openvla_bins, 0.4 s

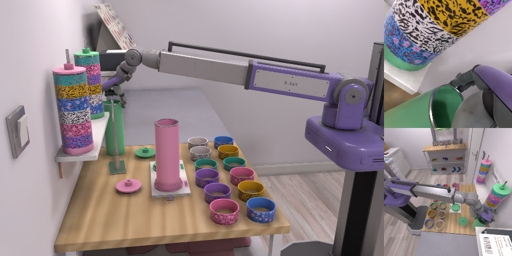R -326 -94 1427, 0 87 50, -100 -2 4, 79, tips 15 1 122, 24 96 121, 6 94 123, -9 31 78, -18 32 70. Base. Camera 611, 0 -94 -34

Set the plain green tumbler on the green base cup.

128 128 128 128 128 128 163 129 148 124 128 115 129 128 115 127 128 127 125 130 127 124 128 128 128
